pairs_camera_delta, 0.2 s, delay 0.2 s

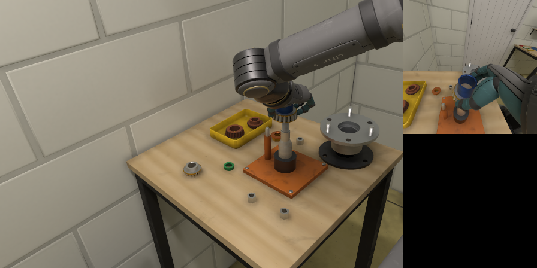R 182 -50 700, -1 42 91, 98 -20 10, 46, tips 13 8 105, 20 67 105, 5 68 105. Base. Camera 504, -12 -85 -51

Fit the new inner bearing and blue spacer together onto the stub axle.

position x=+3 y=+10 z=+7 rotation rx=-2.3 ry=+0.7 rz=-0.4 grip=-15 thumb thumb_x=+2 thumb_y=+23 thumb_z=-3 index index_x=-1 index_y=-12 index_z=-2 middle middle_x=+1 middle_y=-12 middle_z=-3 | base forward=+0 left=+0 turn_left=+0.0
